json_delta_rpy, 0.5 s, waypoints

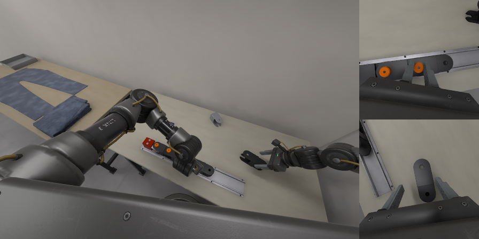R 405 -400 96, 23 38 -90, 86 -52 1, 82. L 357 -53 86, 38 -29 -88, -61 -79 0, 25. Base. Camera 125 9 745, 61 7 -79, 12 -99 0

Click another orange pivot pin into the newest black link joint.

{"right": {"position": {"x": -0.6, "y": -0.3, "z": -0.3}}, "left": {"position": {"x": 0.0, "y": 0.7, "z": -18.1}, "rotation": {"roll": -0.1, "pitch": 0.0, "yaw": 0.0}, "grip": 0.12}}
